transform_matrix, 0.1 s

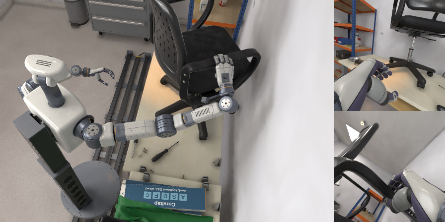R 649 -468 737, 67 69 -27, 12 25 96, 17, tips 16 30 124, 22 63 125, 4 62 125, -12 60 122, -28 59 109. L 484 184 210, 14 -82 -55, -92 10 -38, 46, tips 15 -16 124, 21 -77 125, 4 -77 125, -12 -78 122, -27 -80 109. Base. Camera -241 -913 1736, 43 36 -83, 66 -75 3
right matrix: -0.732 0.123 0.670 0.649 0.676 0.249 0.693 -0.468 -0.082 0.961 -0.265 0.737; gripper: 0.017; thumb: 0.016 0.030 0.124; index: 0.022 0.063 0.125; middle: 0.004 0.062 0.125; ring: -0.012 0.060 0.122; little: -0.028 0.059 0.109
left matrix: -0.365 -0.920 0.144 0.484 -0.563 0.095 -0.821 0.184 0.741 -0.381 -0.553 0.210; gripper: 0.046; thumb: 0.015 -0.016 0.124; index: 0.021 -0.077 0.125; middle: 0.004 -0.077 0.125; ring: -0.012 -0.078 0.122; little: -0.027 -0.080 0.109
base: 0.000 0.000 0.000

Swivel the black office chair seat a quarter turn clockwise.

right matrix: -0.709 0.139 0.692 0.643 0.701 0.247 0.669 -0.462 -0.078 0.959 -0.273 0.737; gripper: 0.003; thumb: 0.019 0.063 0.109; index: 0.020 0.044 0.117; middle: 0.005 0.050 0.120; ring: -0.012 0.055 0.120
left matrix: -0.384 -0.915 0.125 0.483 -0.561 0.124 -0.818 0.172 0.733 -0.384 -0.561 0.212; thumb: 0.015 -0.017 0.124; little: -0.027 -0.080 0.110
